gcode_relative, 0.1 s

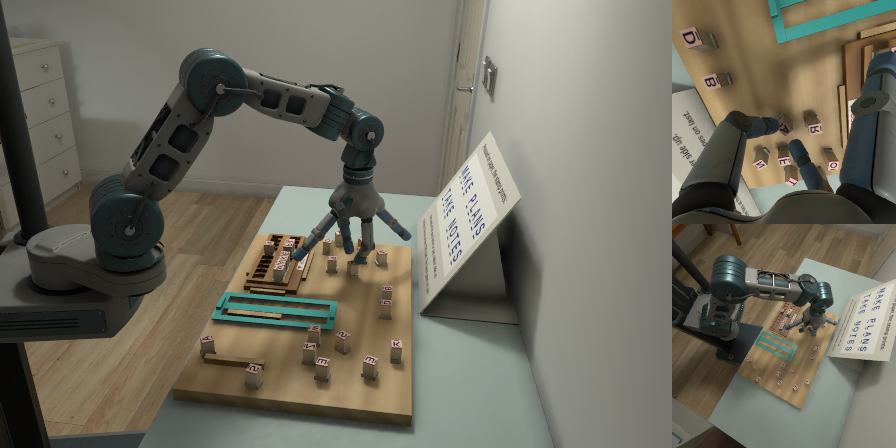R 610 26 83, 0 0 -100, -30 95 0, 25, tips 0 -22 157, 124 0 138, 0 22 158, -124 0 138. Base. Camera 427 -978 635, 13 89 -43, 99 -12 3

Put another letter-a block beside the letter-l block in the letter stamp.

G91 G1 X0.1 Y-0.1 Z-6.1 A0.0 B0.0 C0.0 S25.1
